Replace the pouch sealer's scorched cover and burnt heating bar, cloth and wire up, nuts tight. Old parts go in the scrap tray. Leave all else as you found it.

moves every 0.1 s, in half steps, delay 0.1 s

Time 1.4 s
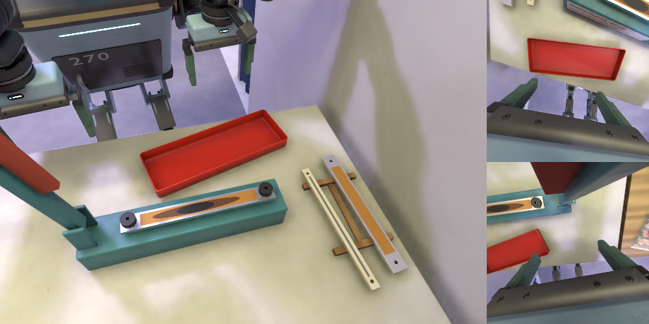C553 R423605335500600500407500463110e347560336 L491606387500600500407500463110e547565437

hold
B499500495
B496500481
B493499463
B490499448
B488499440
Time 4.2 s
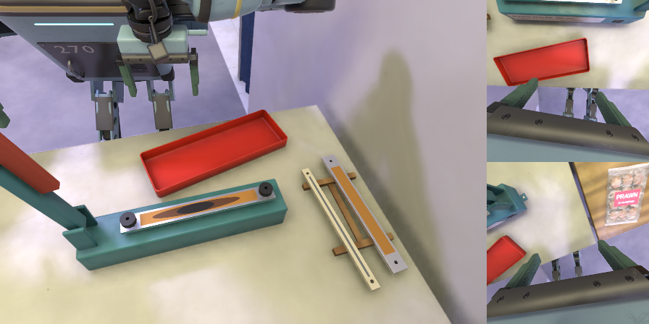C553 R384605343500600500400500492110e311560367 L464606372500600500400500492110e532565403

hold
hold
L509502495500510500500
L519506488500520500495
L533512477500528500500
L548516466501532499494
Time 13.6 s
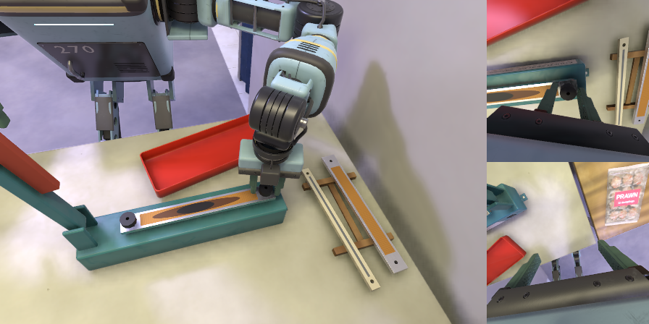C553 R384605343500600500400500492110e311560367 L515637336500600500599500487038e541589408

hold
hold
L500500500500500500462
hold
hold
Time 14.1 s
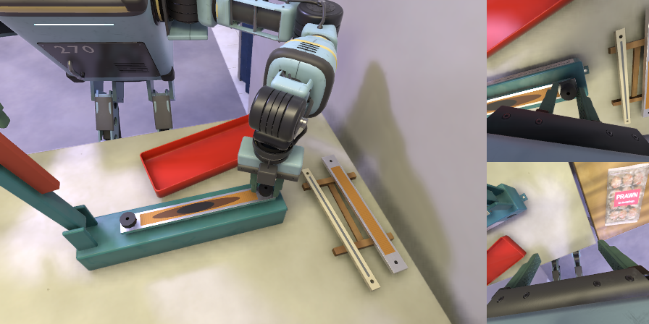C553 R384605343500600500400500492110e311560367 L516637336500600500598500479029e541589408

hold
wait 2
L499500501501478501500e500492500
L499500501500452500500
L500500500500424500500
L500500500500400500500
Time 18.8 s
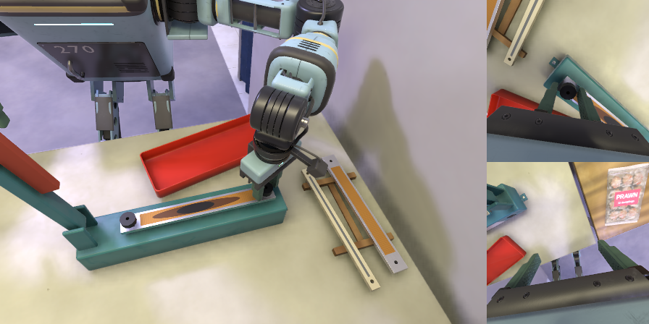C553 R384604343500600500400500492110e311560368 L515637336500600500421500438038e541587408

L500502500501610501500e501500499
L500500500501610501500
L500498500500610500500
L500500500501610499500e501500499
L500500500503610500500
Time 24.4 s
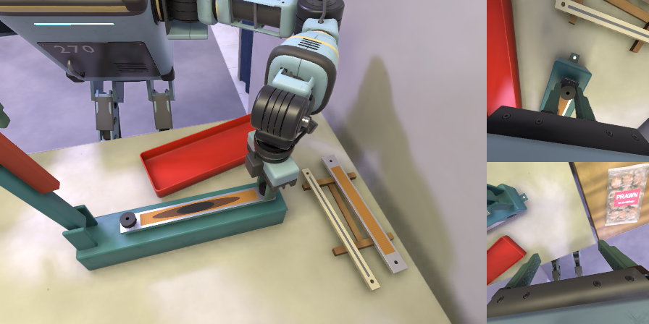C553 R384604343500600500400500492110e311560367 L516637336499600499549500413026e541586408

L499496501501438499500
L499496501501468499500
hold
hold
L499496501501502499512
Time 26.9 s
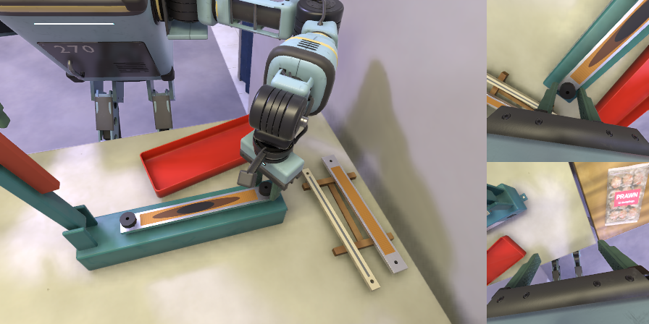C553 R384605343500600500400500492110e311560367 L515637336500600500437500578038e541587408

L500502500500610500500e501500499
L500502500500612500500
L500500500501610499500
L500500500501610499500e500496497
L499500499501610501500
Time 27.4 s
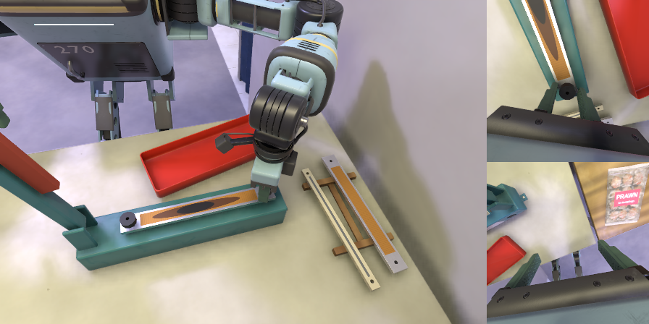C553 R384605343500600500400500492110e311560367 L516637336500600500536500593038e541588408

L500500500501610501500
L500502500501610501500
L500500500500610500500e501500501
L500500500500606500500
L500500500500586500500
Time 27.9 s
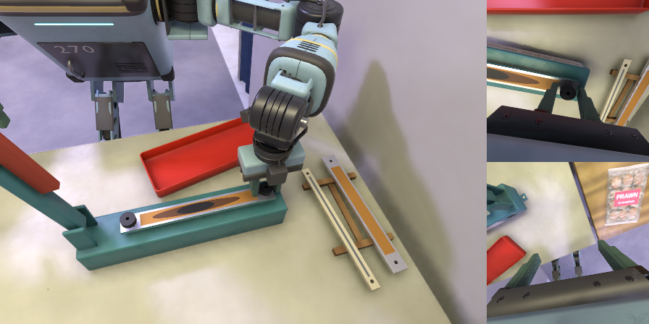C553 R384605343500600500400500492110e311560367 L515637336500600500599500517038e541588408

L500502500501560501500
L500500500500532500500
hold
hold
L500500500500498500462
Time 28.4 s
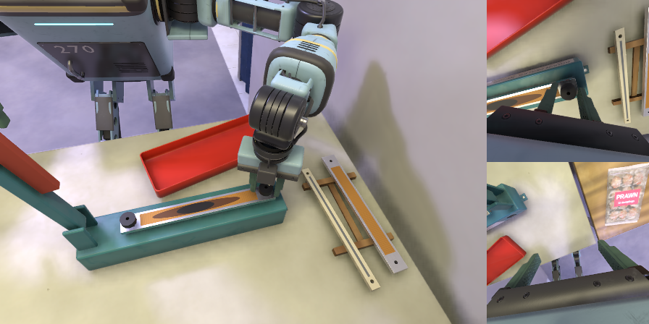C553 R384605343500600500400500492110e311560367 L515637336500600500598500479038e541589408

hold
hold
hold
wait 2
L499500501500478500500
L499500501500452500500e500494500
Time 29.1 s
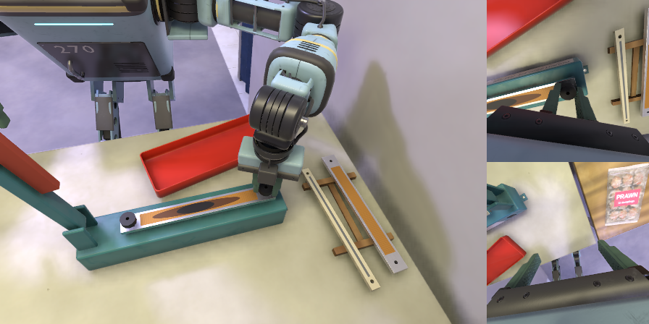C553 R384605343500600500400500492110e311560367 L516637336500600500598500479028e541589408

L499500501500424500500
L499500501500400500500
L499500501500390500500e500498500
L499500501499390499500
L500500500499388499500
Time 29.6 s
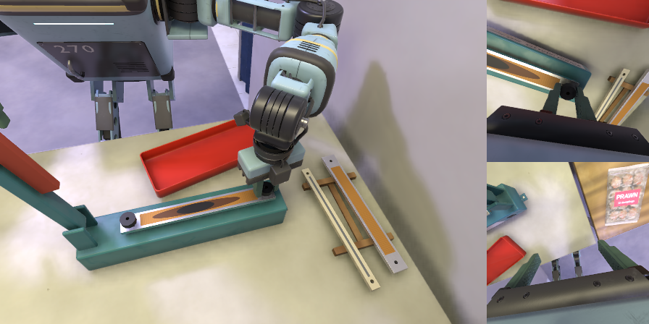C553 R384605343500600500400500492110e311560367 L516637336500600500586500551028e541588408

L500500500499388499500e501496501
L500500500499388499500
L500500500499390499500
L500500500499390499500e503496503
L499500501497390497500
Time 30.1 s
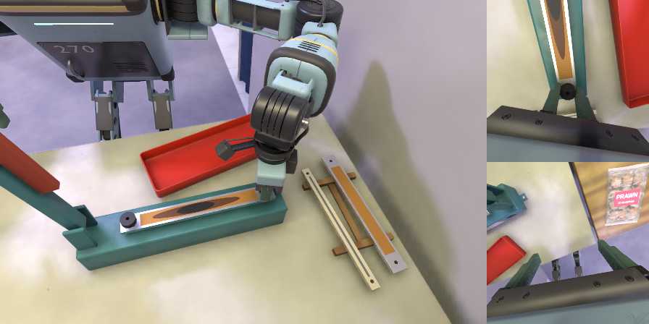C553 R384605343500600500400500492110e311560367 L516637336499600501499499600028e541588408

L499500501497390497500
L499500501499390499500e503498503
L499500501499390499500
L499500501497390497500
L499500501497390497500e503496503
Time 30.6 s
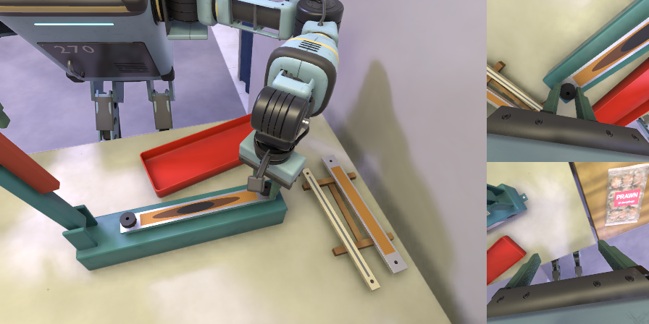C553 R384605343500600500400500492110e311560367 L516637336499600501413499550028e541587408

L499500501499390499500
L499500501500390497500
Re500502500 L499500501500390497500e500494500
L499498501499390496500
L499498501499388496500
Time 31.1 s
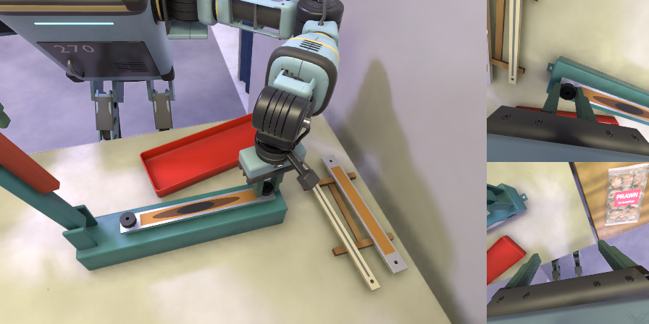C553 R384605343500600500400500492110e311560367 L516637336499600500413499450028e541587408

L499498501500388497500
Re500500500 L499498501500390497500e499492499
L499496501500390497500
L499496501500390497500
L499496501500390500500e499498499
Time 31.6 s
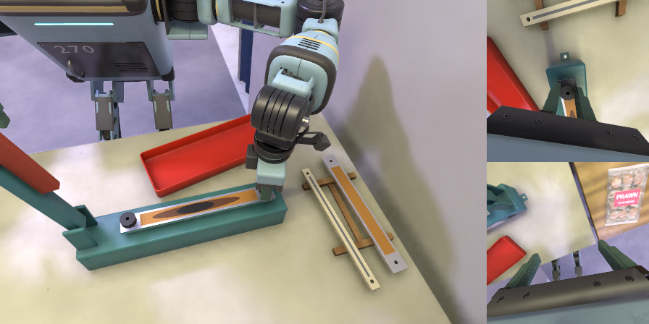C553 R384605343500600500400500492110e311560367 L516637336500600500500500400028e541586408

L499496501500394500500
L499494501499414499500
L499494501499440499500
L499494501500468500500e499492501
L499494501500488500500
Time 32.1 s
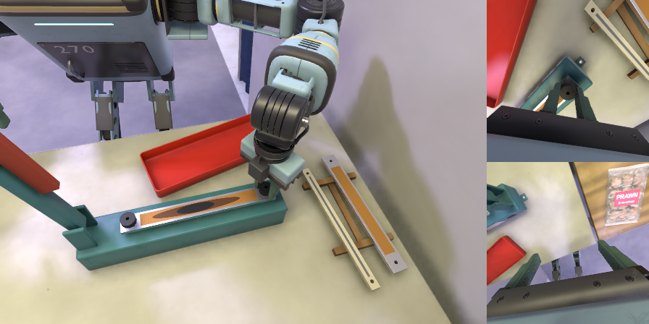C553 R384605343500600500400500492110e311560367 L516637336500600500575500434028e541586408

hold
hold
L499494501499504499510
L499494501500510500500
L500496500501526499500
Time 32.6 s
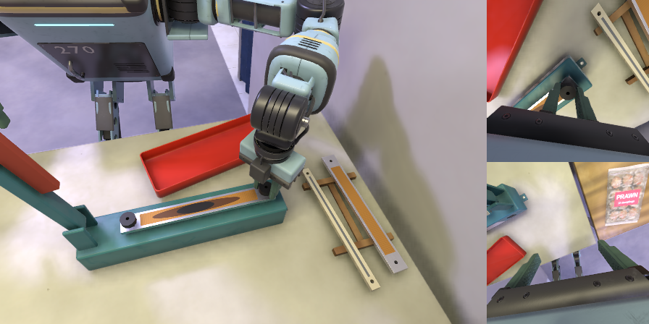C553 R384605343500600500400500492110e311560367 L515637336500600500578500438035e541585408

L501502499501546499500
L500502500500574500500
L500502500501598501500e501500504
L500502500501608501500
L500500500500610500500
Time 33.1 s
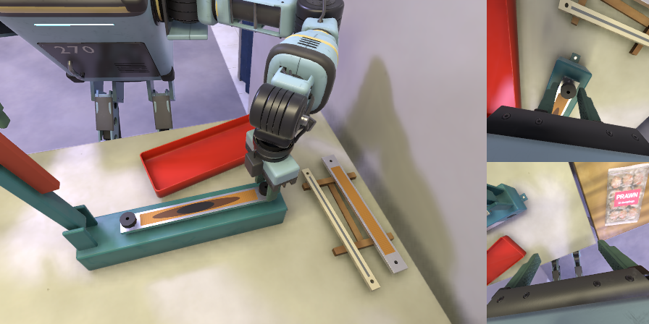C553 R384605343500600500400500492110e311560367 L515636336500600500534500406038e541586408

L500502500501610499500
L500500500503610500500e497498500
L500500500501610501500
L500500500500610500500
L501502501500610500500e500502500
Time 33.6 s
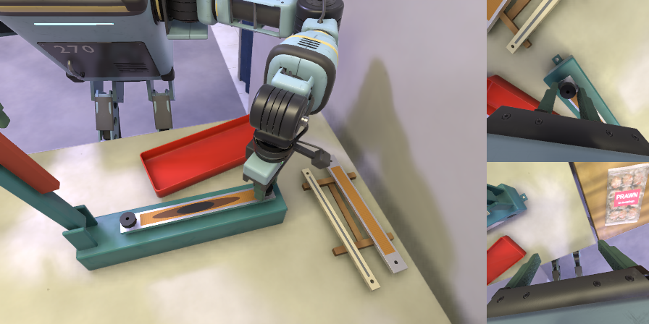C553 R384605343500600500400500492110e311560367 L515636336500600500436500423038e541586408

L500500500503610500500
L500500500503612500500
Re501500501 L500502500501612501500e500500500
L500500500500610500500
L500498500500610500500
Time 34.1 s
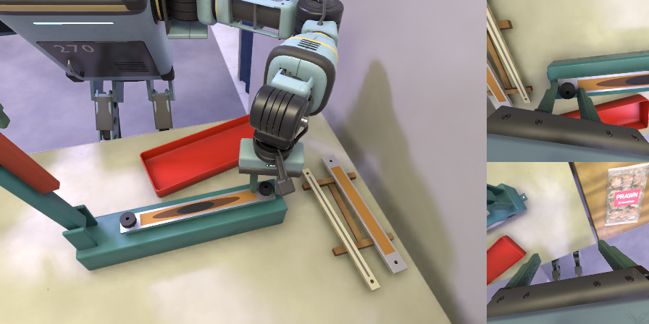C553 R383605343500600500400500492110e311560367 L515637336500600500401500517038e541587408

L500500500501610501500
L500502500501610501500e503498500
L500500500500610500500
L500500500500610500500
L500502500501610499500
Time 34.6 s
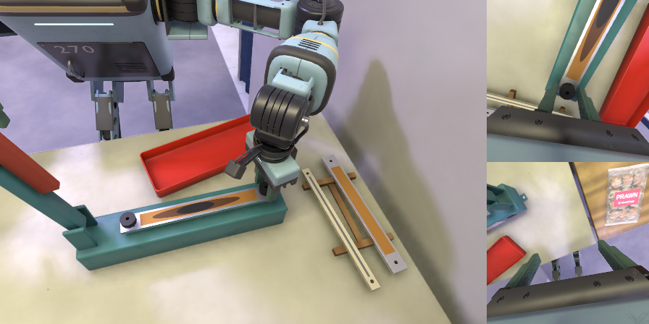C553 R384605343500600500400500492110e311560368 L515636336500600500465500594038e541587408

L500500500500610500500e500496500
Re500506497 L500500500501610501500
L500500500501610501500
L500502500501610499500e501500501
L500498500500610500500
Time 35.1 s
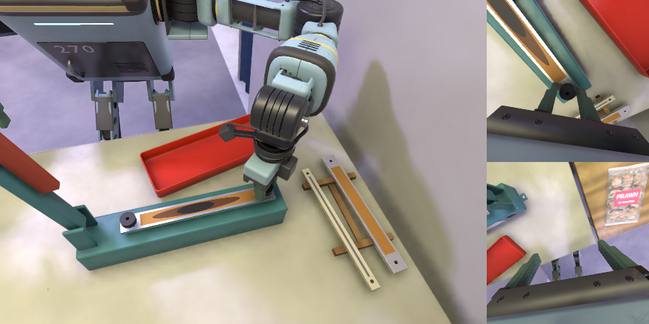C553 R384605343500600500400500492110e311561367 L515637336500600500563500578038e541588408

L500500500501610501500
L500502500501606501500
L500500500500586500500e501498501
L500500500500560500500
L500500500500532500500
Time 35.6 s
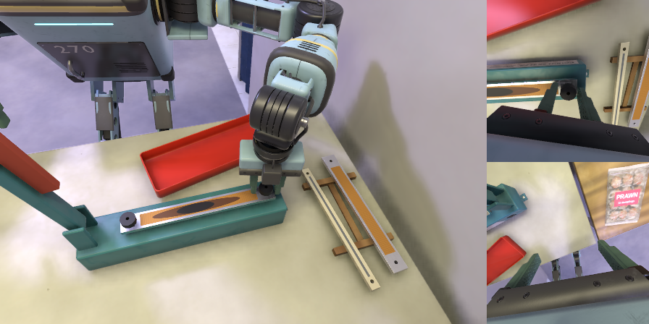C553 R384605343500600500400500492110e311561367 L515637336500600500600500493038e541588408

hold
hold
L500500500500500500462
hold
hold
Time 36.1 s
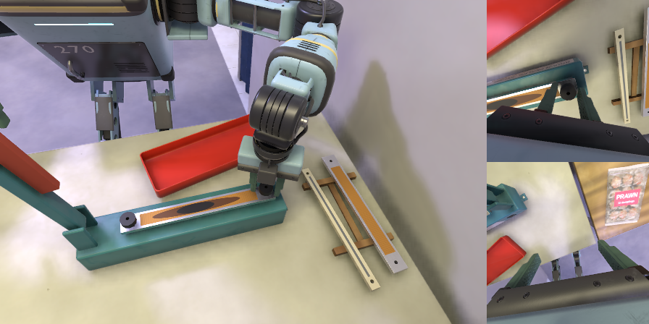C553 R384605343500600500400500492110e311561367 L515637336500600500598500479032e541588408

hold
hold
hold
L499500499500476500500
L499500499500450500500
L500500500500422500500
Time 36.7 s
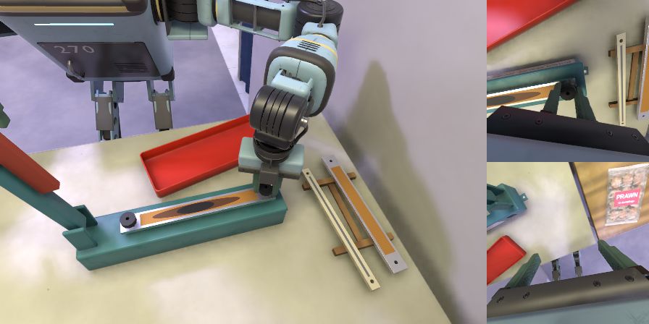C553 R384605343500600500400500492110e311561367 L516637336500600500600500491027e541588408

L500500500499402499500e501494501
L500500500499392499500
L500500500499390499500
L500500500499390499500e501496501
L500500500499390499500
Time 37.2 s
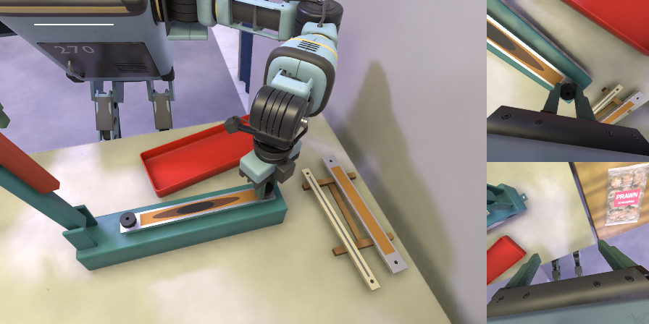C553 R384605343500600500400500492110e311561367 L515637336500600500566500575027e541588408

L500500500499390499500
L500498500497390500500e503498503
L500498500497388500500
L500500500500388500500
L500500500500390500500e500496500
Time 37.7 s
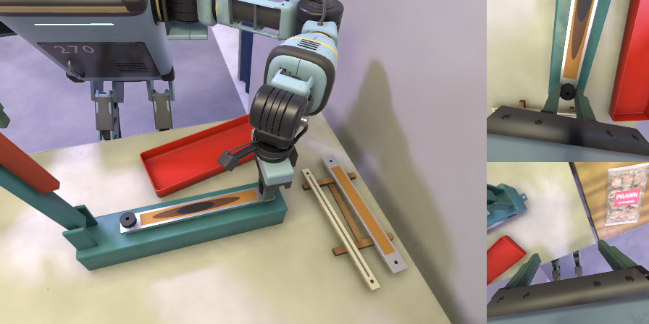C553 R384605343500600500400500492110e311561367 L515637336500600500468500595027e541587408

L500500500499390499500
L500500500499390499500
L499502501500390500500e501498501
L500500503499390501500
L500498503499390501500
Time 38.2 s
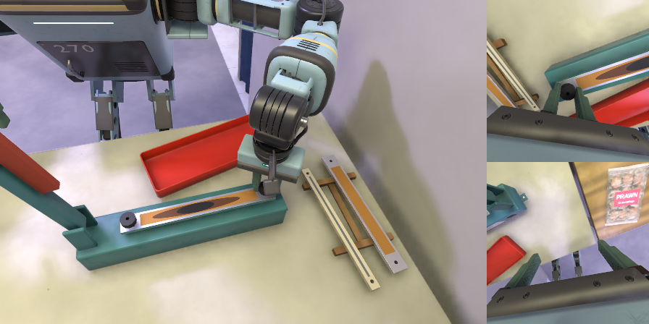C553 R384605343500600500400500492110e311560367 L515637336500600500402500520027e541587408

Re501500501 L499500501500390500500e500494500
L499500501500390500500
L499498501500390500500
L499498501500390500500
L499498501500390500500e497494500
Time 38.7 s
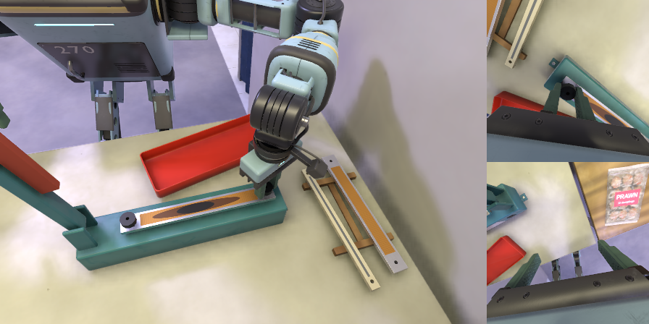C553 R384605343500600500400500492110e311560367 L516637336500600500433500426027e541587408

L499498501499390499500
L499498501499390499500
L499498501499390501500e499494501
L499498501499390501500
L499496501499394499500
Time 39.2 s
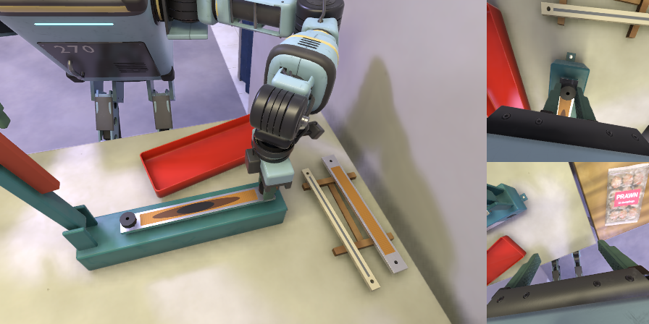C553 R384605343500600500400500492110e311560367 L516636336500600500531500405027e541586408

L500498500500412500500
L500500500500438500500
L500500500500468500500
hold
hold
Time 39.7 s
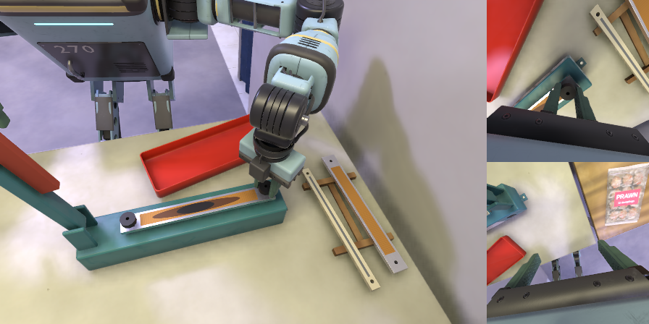C553 R384605343500600500400500492110e311560367 L515636336500600500579500438027e541586408

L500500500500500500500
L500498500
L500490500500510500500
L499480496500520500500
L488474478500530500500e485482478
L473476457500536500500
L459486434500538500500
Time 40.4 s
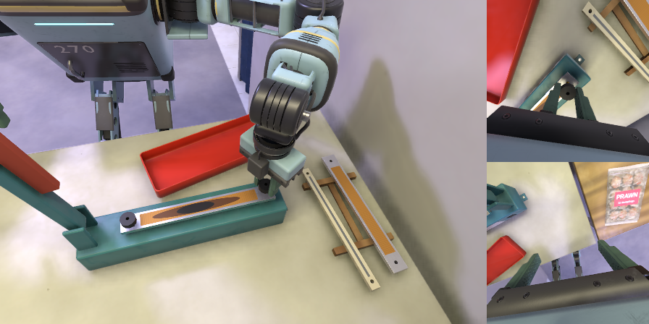C553 R384605343500600500400500492110e311560367 L514632334500600500569500428028e539584406

L450496418500538500500
L446500411499538499500
L446504411499538499500
L449516417500538500500
L454534425500538500500e420510438
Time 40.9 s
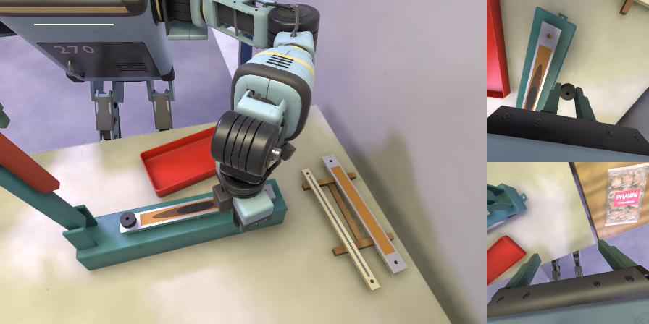C553 R384605343500600500400500492110e311560367 L501631313500600500539500408027e523583386

L472564453499538499500
L489588480499538499500
L500596497500538500500
L501582499499538501500
L500558500499538501500
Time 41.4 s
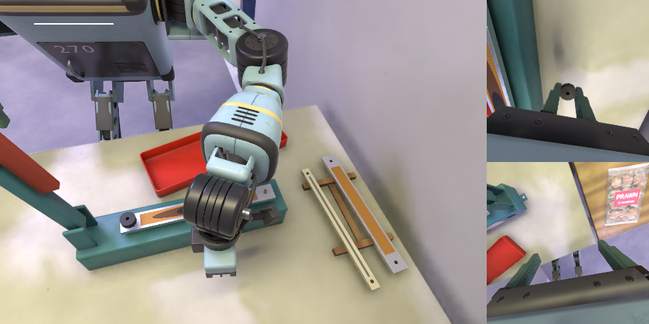C553 R384605343500600500400500492110e311560367 L495649302500600501504500400027e511591376

L501540501500538500500
L501524501500532500500
L500516500500524500500
L500508500500514500500
hold
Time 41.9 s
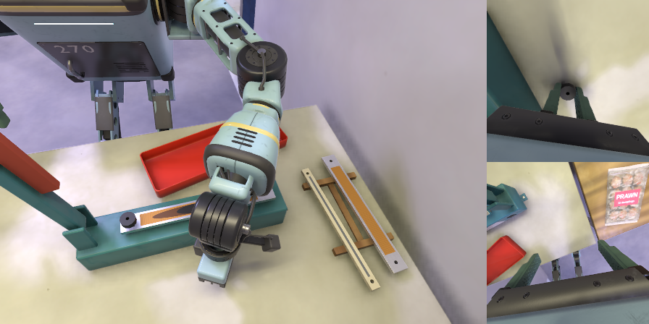C553 R384605343500600500400500492110e311560367 L495659302500600500472500404026e511597376

hold
L500504500500498500518
hold
hold
hold
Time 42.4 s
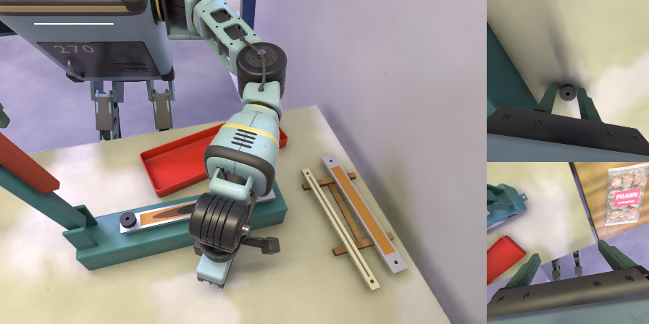C553 R384605343500600500400500492110e311560367 L495660302500600500471500404044e511597376

hold
hold
L500490500500510500500
L500476500501520499500e499482499
L500456500501530499500e500472500
L500438500501536501500e501468501
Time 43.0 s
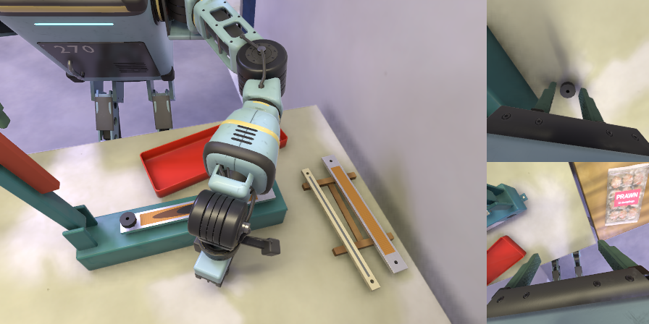C553 R384605343500600500400500492110e311560367 L495656302500600500461500408044e511595376

L500420500501538501500
L497410500500538500500
L480410505500538500500
L460418513501538499500
L436446522501538499500
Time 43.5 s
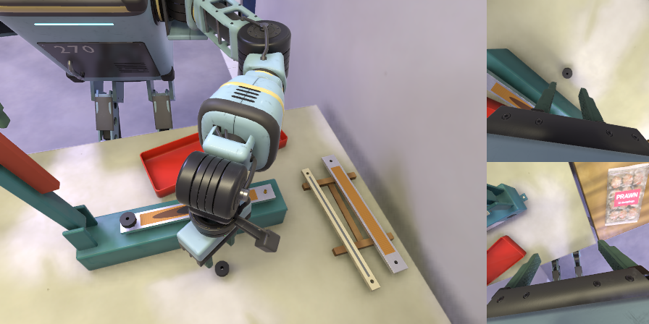C553 R384605343500600500400500492110e311560367 L492633303500600500431499428044e511586377

Re500500500 L417474529501538501503e494480500
L409492531501538501500e490488495
L407500533500538500500e487492495
L407504533500538500500
L409502531501538501500
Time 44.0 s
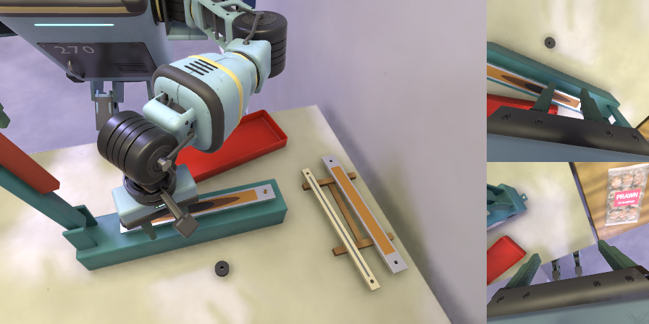C553 R384605343500600500400500492110e311560367 L469629311500600500409500458047e509580376

L419500527501538501500
L434504524501538501500
L454502516500532500500
L473500509500528500500
L487500504501536501500
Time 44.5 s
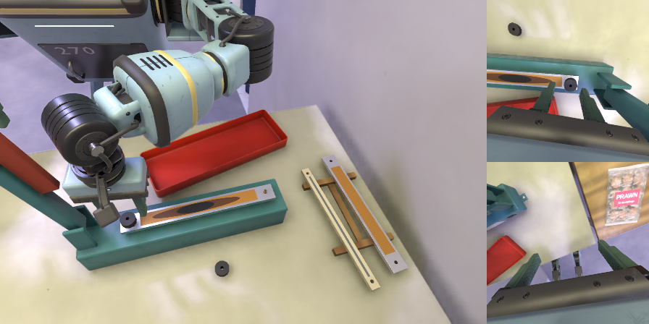C553 R384605343500600500400500492110e311561367 L451629317500600500400500490047e503581373

L497500500501550501500e500500500
L500502500500574500500
L500502500500596500500
L501502501501608499500e501506499
L501498499501610499500
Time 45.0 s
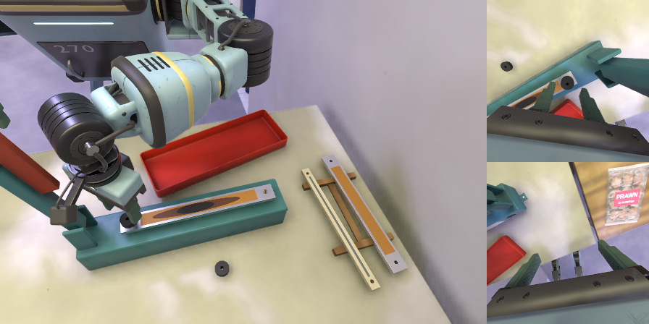C553 R384605343500600500400500492110e311560367 L450629317500600500416500555047e502582372

L500500500500610500500e500500497
L500500500501610501500
L500500500500610500500
L499500499500610500500
L500500500501610499500e500498500
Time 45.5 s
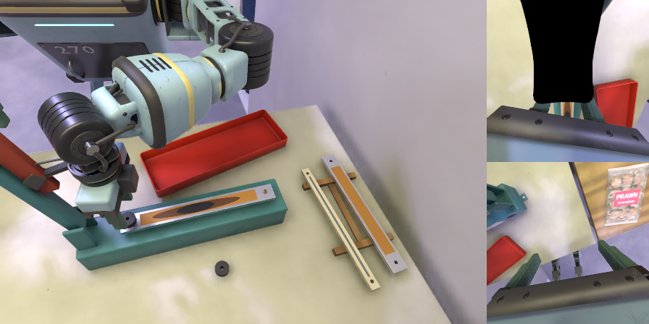C553 R384605343500600500400500492110e311560367 L450629317500600500505500600047e502583372

L500500500501610499500
L500498500500610500500
L500500500500608500500
L501502501500586500500e500500500
Re499498499 L500500500500560500500
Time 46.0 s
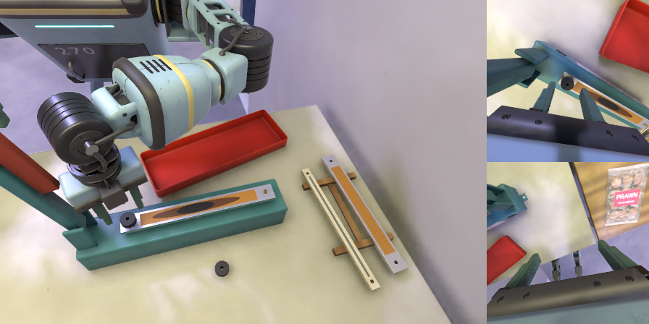C553 R384605343500600500400500492110e311561367 L450629317500600500587500549047e502585372

L499500499500532500500
hold
hold
hold
hold
hold
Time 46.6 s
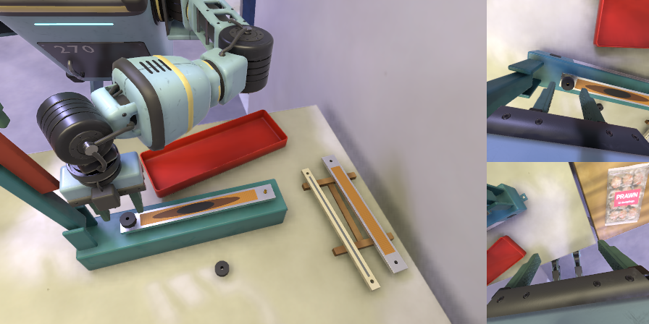C553 R384605343500600500400500492110e311560367 L450629317500600500595500530047e502585372

L501510501
L501520501500500500495
L501530501
L500534500e503510500
L500530500
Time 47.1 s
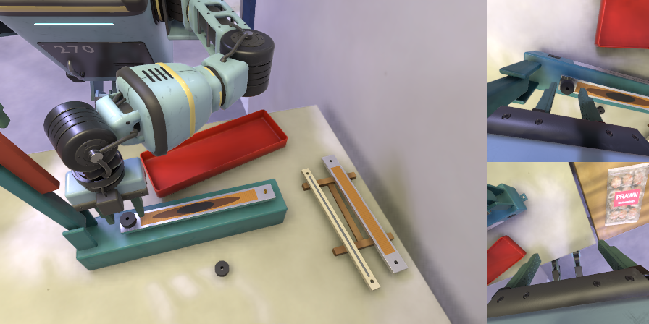C553 R384605343500600500400500492110e311560367 L450634317500600500595500530042e503587372

L500522500
hold
L501504499500500500497
hold
L500500500500500500461
